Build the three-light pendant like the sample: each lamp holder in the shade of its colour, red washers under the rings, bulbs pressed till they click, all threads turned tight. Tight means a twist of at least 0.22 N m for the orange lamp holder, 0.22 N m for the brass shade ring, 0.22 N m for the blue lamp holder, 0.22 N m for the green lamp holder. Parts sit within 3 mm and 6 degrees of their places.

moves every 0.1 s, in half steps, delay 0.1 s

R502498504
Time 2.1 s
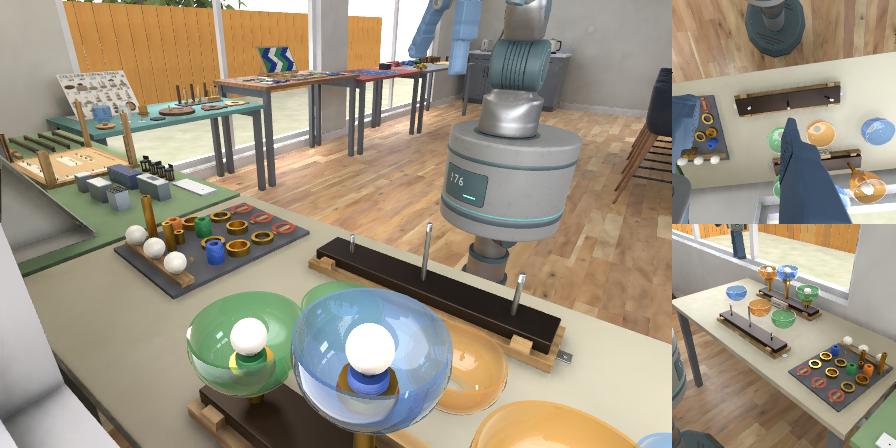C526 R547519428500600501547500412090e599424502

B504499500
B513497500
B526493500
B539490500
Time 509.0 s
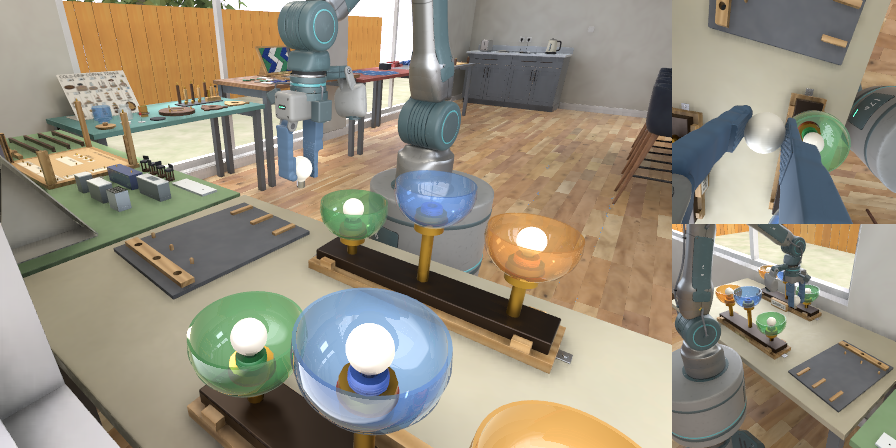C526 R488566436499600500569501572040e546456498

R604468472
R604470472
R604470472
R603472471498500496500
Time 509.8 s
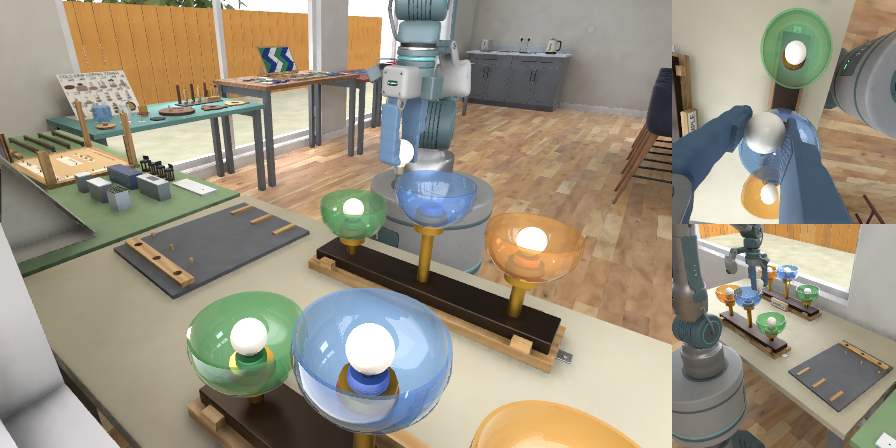C526 R533555424499600500570500572040e558454509

R556516485
R528534491
R510548496
R503546500
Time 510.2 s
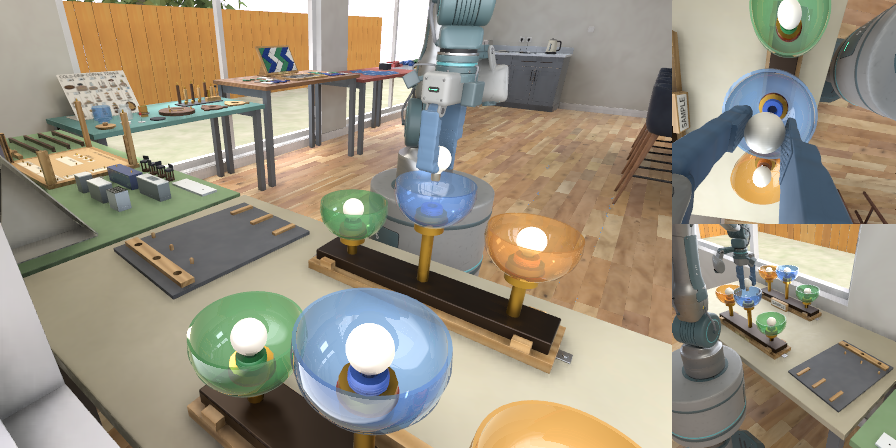C526 R545558421500600500569500572040e559454506

R501532501
R503516503
R502508504
R500504503
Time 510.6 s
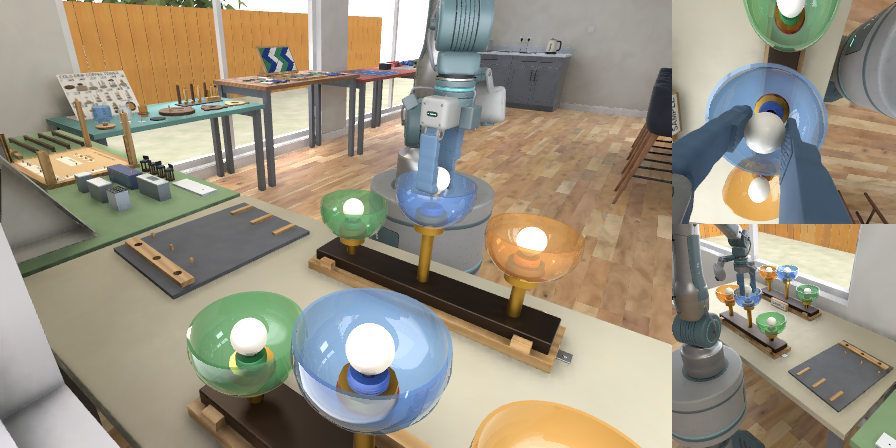C526 R546566421500600500569500572040e558455503

hold
R501500501
hold
hold
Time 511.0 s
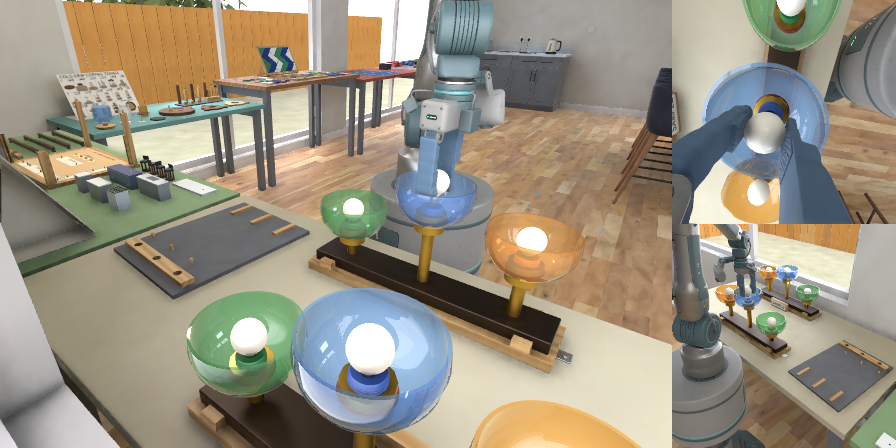C526 R546567421500600500569500572040e558455502

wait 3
R500496506
hold
R499498504
hold
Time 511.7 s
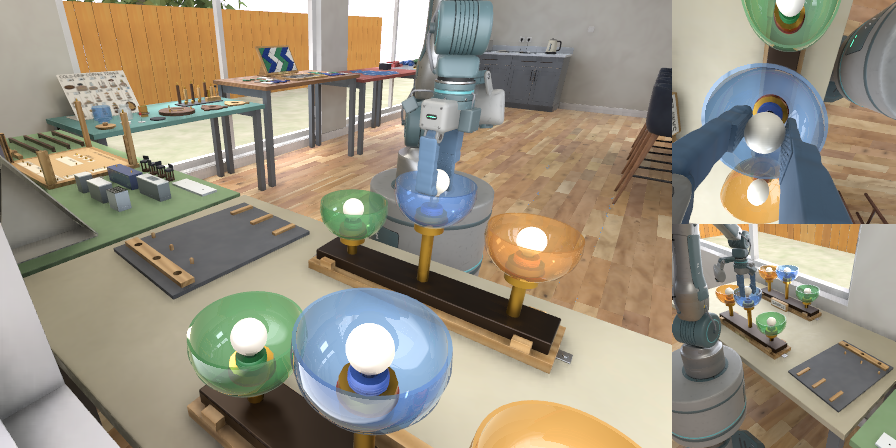C526 R546567421500600500569500572040e558455503

hold
hold
R502500504
R500502503
R500506503
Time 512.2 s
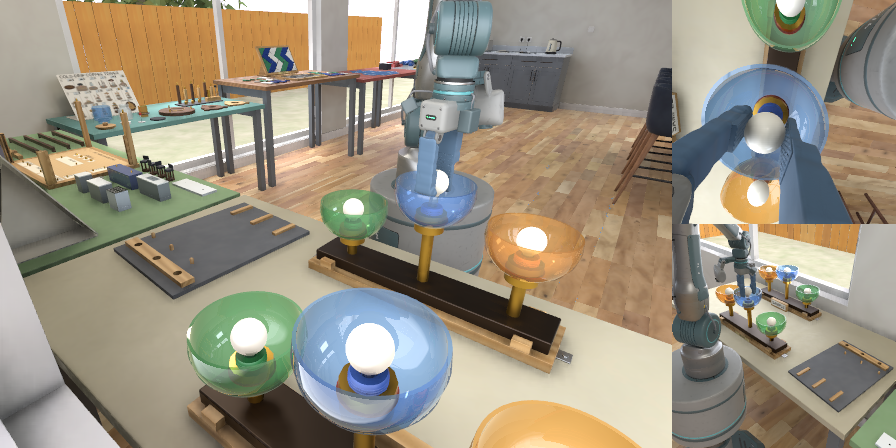C526 R546567421500600500569500572040e558455502

R500508503
R500508503
R500508503
R502508504
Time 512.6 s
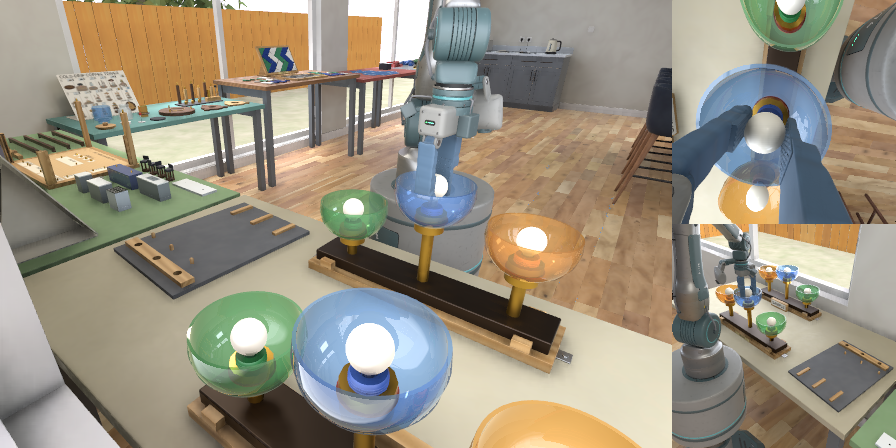C526 R545569421500600500569500572040e558455501

R503510503
R503510503
R502510504
R502512504
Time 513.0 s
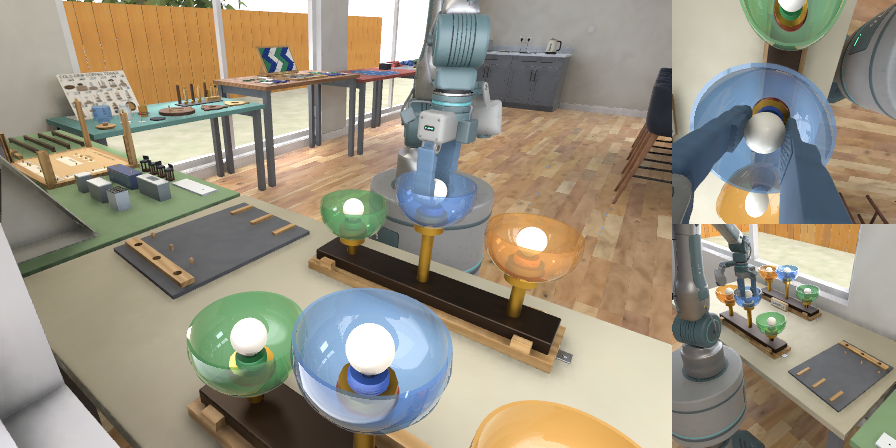C526 R545571421499600500570501572040e558455500

R502516504
R502522504
R502526504
R502530504
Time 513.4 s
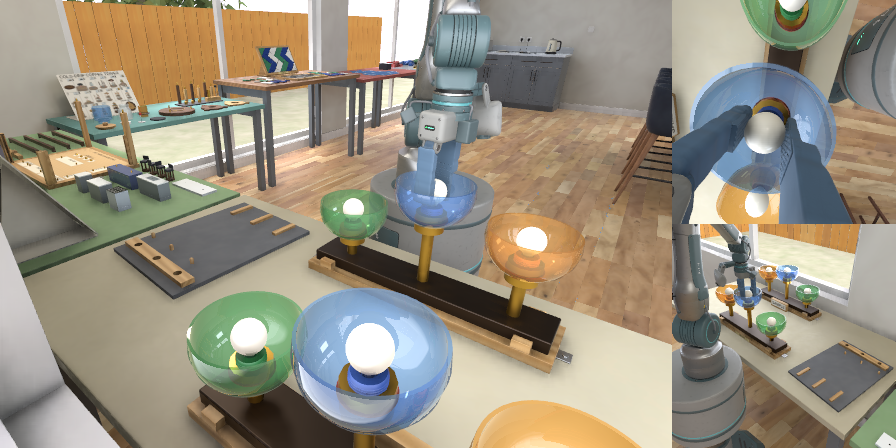C526 R545571421499600498570502572040e558455500

R500498500500500500500
R501498501503500497500
hold
R503498503501500499500
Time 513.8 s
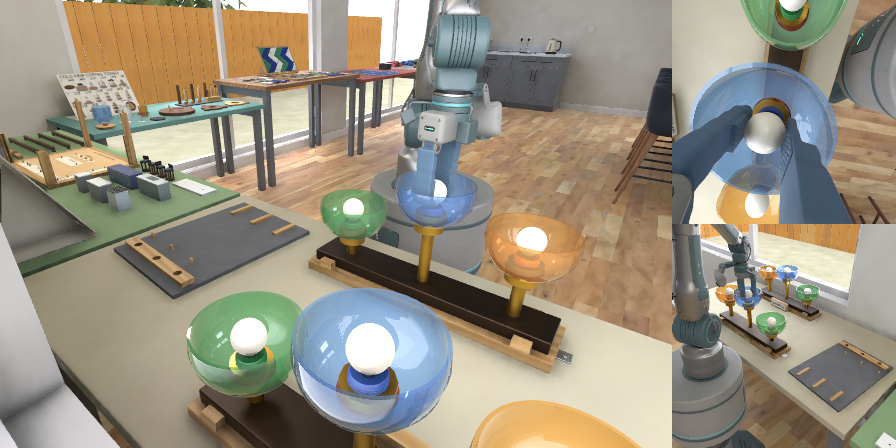C526 R545571421499600498570502572040e558455501

hold
hold
R502496504
R502492504503500497500
hold
hold
R500498503500500500500
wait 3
R500498503500500500513
hold
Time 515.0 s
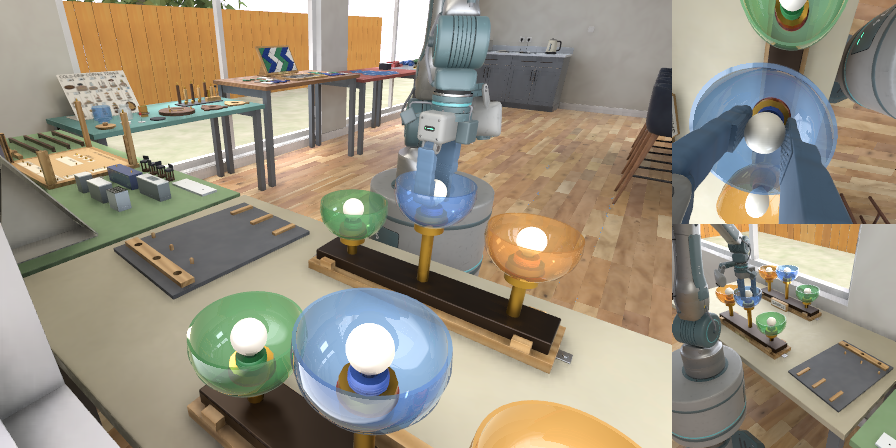C526 R545571421499600498570502572040e558455501

hold
hold
R500496503
R502478504501500499500
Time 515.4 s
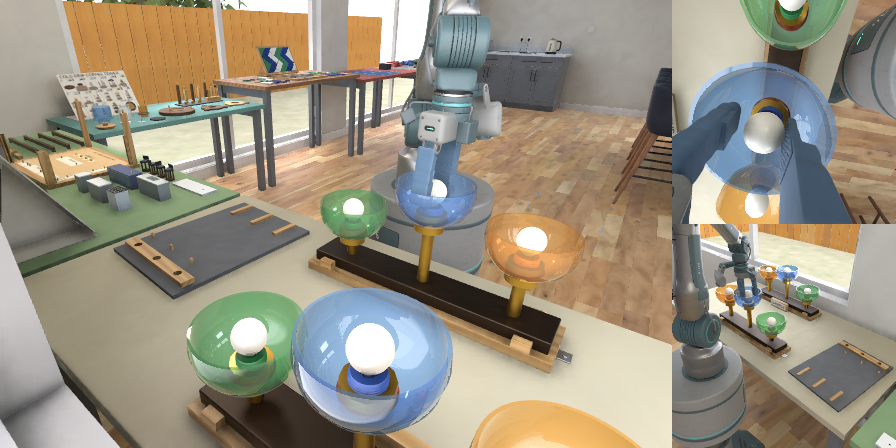C526 R545571421499600499570502572053e558455501

R502456504
R503432503501500499500
R503414503
R502406504
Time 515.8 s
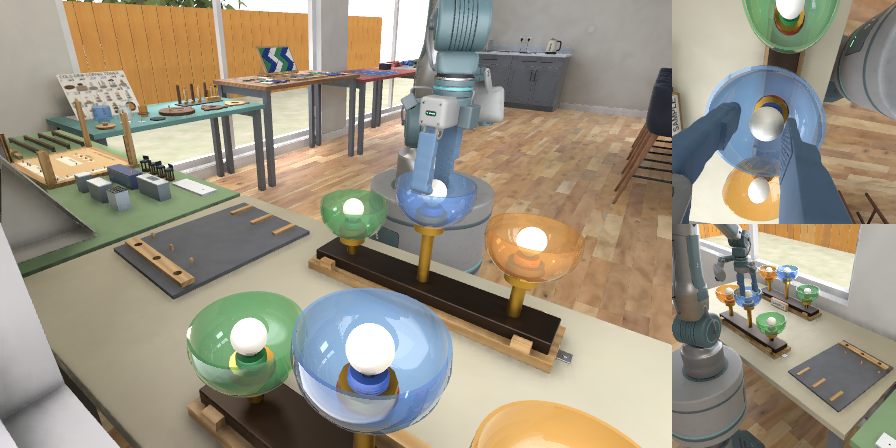C526 R545563421500600500570500572053e558454505

R502410504
R500428503
R501448501
R501466501
